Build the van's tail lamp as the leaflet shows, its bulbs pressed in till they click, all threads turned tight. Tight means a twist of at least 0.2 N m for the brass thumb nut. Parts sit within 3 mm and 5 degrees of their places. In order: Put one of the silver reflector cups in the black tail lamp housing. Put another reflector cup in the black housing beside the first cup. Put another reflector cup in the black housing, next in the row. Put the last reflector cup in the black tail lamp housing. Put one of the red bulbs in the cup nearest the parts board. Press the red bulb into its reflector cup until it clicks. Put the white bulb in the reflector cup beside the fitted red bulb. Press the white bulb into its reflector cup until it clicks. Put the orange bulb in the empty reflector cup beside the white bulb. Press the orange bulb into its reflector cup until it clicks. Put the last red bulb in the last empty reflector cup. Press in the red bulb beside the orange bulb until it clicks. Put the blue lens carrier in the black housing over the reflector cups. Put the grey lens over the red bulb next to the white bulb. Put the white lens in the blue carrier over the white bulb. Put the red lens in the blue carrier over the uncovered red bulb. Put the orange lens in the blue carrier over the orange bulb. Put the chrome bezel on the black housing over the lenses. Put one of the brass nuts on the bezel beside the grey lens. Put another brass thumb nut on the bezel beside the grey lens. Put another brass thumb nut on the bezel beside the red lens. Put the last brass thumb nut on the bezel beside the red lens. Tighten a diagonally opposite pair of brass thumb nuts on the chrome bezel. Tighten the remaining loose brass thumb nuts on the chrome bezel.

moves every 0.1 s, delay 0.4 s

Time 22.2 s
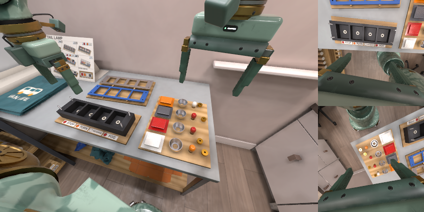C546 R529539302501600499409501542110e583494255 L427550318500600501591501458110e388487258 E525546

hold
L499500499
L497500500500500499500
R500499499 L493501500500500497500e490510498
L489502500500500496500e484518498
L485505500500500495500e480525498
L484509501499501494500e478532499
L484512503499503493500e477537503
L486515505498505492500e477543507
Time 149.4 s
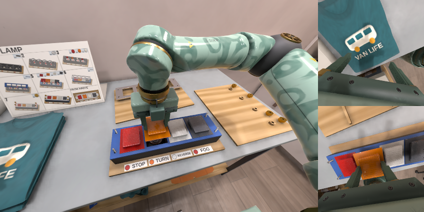C546 R497576297501600500598499521055e567528316 L376567266499600500589500455110e366539200 E486546

hold
R501509500
R501517500
R500516500
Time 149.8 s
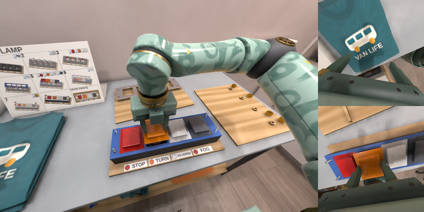C546 R497578297501600500598499521055e567528316 L376567266500600500589500455110e366539200 E486546

R500510499
R500507499
R501505500
R501503500
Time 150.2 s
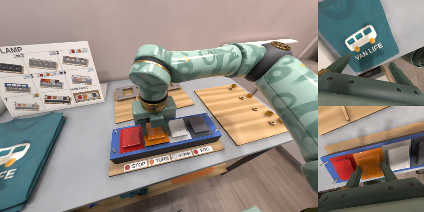C546 R497583297501600500598499521055e567532316 L376567266500600500589500455110e366539200 E486546

hold
hold
R500501499500500500510
R500501499500500500509
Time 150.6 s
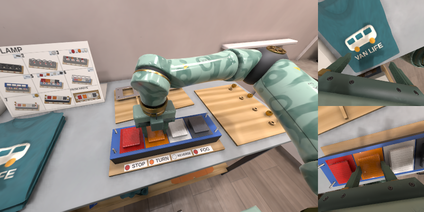C546 R497586298501600500598499521055e567533317 L376567266499600500589500455110e366539201 E486546

hold
hold
R500492500
R500481500
R500478499
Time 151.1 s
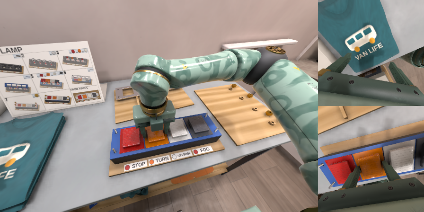C546 R497586297501600500598499521064e567533317 L376567266500600500589500455110e366539200 E486546

R500483499
R501490500
hold
R500499499
